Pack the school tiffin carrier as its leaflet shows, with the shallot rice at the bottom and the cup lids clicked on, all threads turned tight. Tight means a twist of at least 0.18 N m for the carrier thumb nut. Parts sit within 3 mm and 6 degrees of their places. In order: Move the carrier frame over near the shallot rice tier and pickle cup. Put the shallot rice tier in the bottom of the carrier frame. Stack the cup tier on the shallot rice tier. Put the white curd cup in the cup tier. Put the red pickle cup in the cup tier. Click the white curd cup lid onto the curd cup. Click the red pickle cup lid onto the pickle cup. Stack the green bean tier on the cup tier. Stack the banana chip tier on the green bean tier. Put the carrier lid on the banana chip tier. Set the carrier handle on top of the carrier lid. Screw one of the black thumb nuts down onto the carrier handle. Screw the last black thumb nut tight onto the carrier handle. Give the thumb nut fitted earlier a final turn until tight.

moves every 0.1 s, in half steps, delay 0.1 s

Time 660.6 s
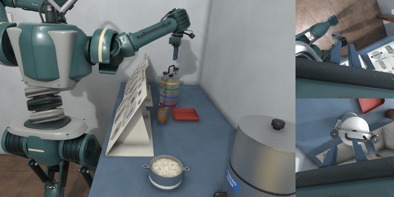C522 R547558553500600499495499400038e533504481 L390552524500600500570500572018e316488521

R512510519502402501500
R513510517500410500500
R511508517501422498500
R510508514501438498500
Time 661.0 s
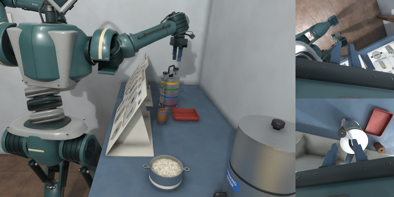C522 R549560557500600500554500416038e533506484 L390552524500600500570500572018e316488521

R509506512500454500500
R506504508502472501500
hold
R500500500500498500500
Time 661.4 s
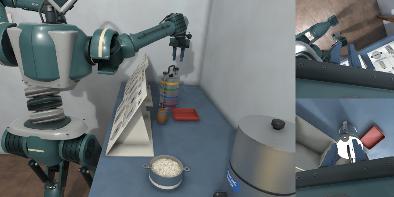C522 R551562559500600500581500441038e532507487 L390552524500600500570500572018e316488521

hold
hold
R501516498
R501534498
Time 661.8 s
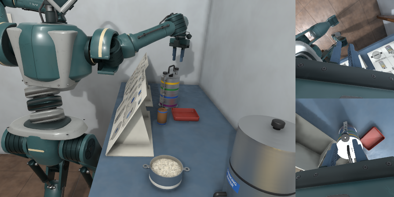C522 R551561559500600500581500441038e532507487 L390552524500600500570500572018e316488521

R501546498
R501548498
R501542498
R500530500
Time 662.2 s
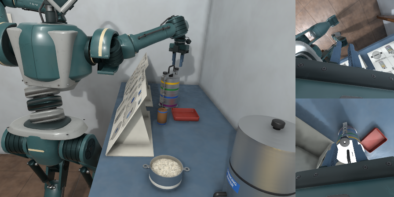C522 R551570559500600500581500441038e533510487 L390552524500600500570500572018e316488521

R500516500
hold
R498500499
hold
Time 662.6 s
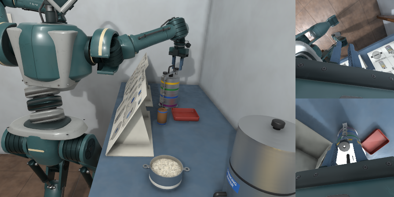C522 R551574559500600500581500441038e534511487 L390552524500600500570500572018e316488521

hold
R499500502
R499500502500500500462
hold
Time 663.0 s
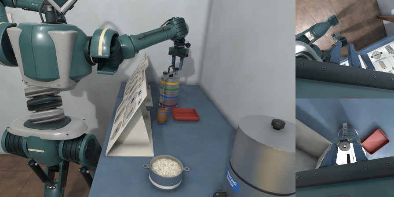C522 R551574559500600500581500441034e534511487 L390552524500600500570500572018e316488521

hold
hold
R498500499500508500500
R498500499500544500500e502502501
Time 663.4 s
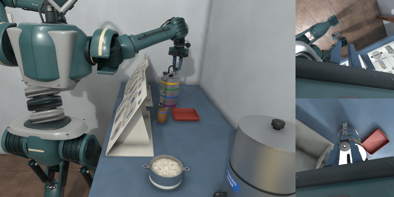C522 R551574559500600500581500441026e534511487 L390552524500600500570500572018e316488521

R498500499500582500500
R498500499499600502500
R498500499499604502500
R498500499499606502500
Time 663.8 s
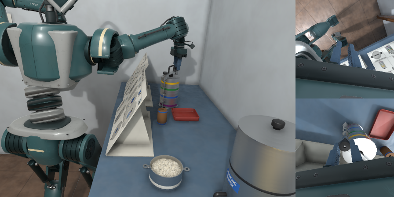C522 R551574559500600500524500403026e533510487 L390552524500600500570500572018e316488521

R498500499499600502500e499496504
R502500501498576499500
R502500501500550500500
R500500500500538500500
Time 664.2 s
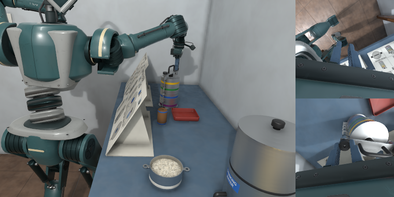C522 R551574559500600500471500404025e533509487 L390552524500600500570500572018e316488521

R500500500500536500500
R500500500500536500500
R500500500500492500500
hold
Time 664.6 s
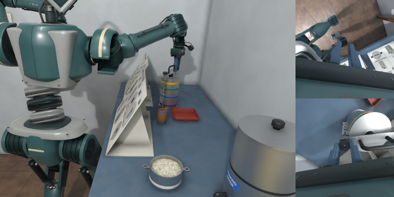C522 R551574559500600500454500411025e532508487 L390552524500600500570500572018e316488521

hold
hold
hold
R500500500500528500500
R500500500500558500500
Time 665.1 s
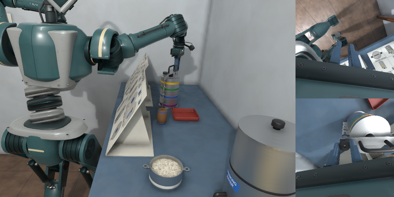C522 R551574559500600500458500409025e532508487 L390552524500600500570500572018e316488521

R500500500499570502500
R500500500499570502500
R500500500499570502500
R499500497497570501500e497498501
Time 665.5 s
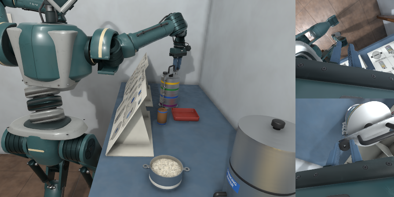C522 R551574559500600501422501437025e531507488 L390552524500600500570500572018e316488521

R499500497497570501500
R499500497499570502500
R499500497499570502500
R498500499497566501500
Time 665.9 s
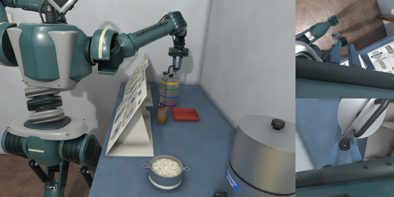C522 R551574559501600501401501484025e531505488 L390552524500600500570500572018e316488521

R496500499497542501500
hold
hold
hold
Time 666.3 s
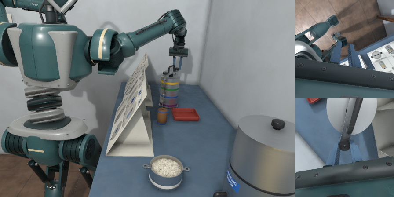C522 R551574559501600500401501516025e530504489 L390552524500600500570500572018e316488521

R498500499499534502500
R498500499499566502500
R498500499499580502500
R498500499499582502500
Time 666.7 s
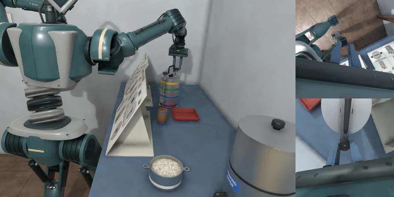C522 R551574559501600500411501545025e529502490 L390552524500600500570500572018e316488521

R496500501499580502500e497496503
R496500501499576502500
R497500501501548503500
R496500501501518503500
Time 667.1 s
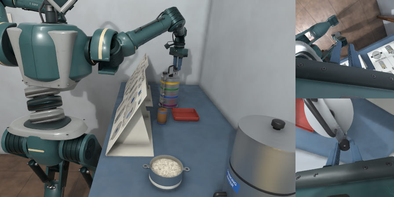C522 R551574559501600500448501585025e528501490 L390552524500600500570500572018e316488521

R496500501
hold
R497500501499506502500
R497500501499528502500
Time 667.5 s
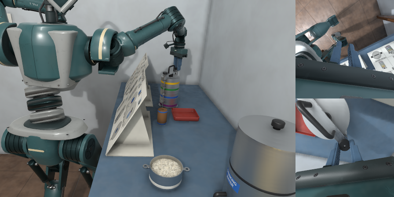C522 R551574559501600500451500587025e528501490 L390552524500600500570500572018e316488521

R497500501501554503500
R497500501501566503500
R497500501499562502500
R497500501499540502500
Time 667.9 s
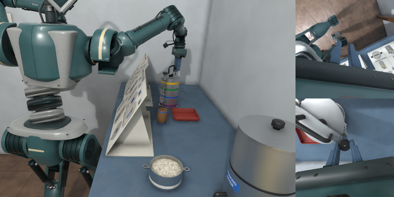C522 R551574559501600500487500599025e526500491 L390552524500600500570500572018e316488521

hold
hold
hold
R497500503500502500510
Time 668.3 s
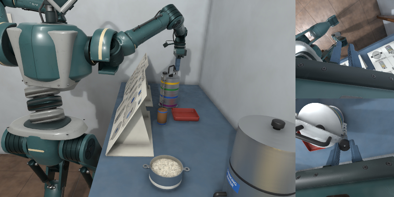C522 R551574559501600500498500600025e526499491 L390552524500600500570500572018e316488521

hold
hold
hold
R503490499
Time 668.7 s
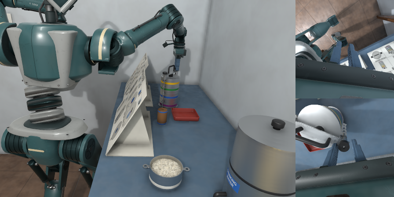C522 R551574559501600500499500600035e526499492 L390552524500600500570500572018e316488521

R500470500
R501448498
R501428496
R507424475500498500510
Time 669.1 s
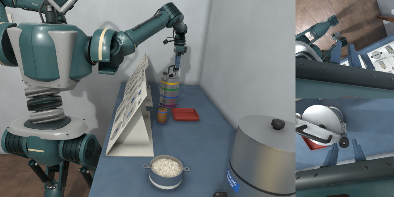C522 R551568559500600500499500600035e525497491 L390552524500600500570500572018e316488521

R512430441
R520450407500500500518
R524474390
R524492383500502500517
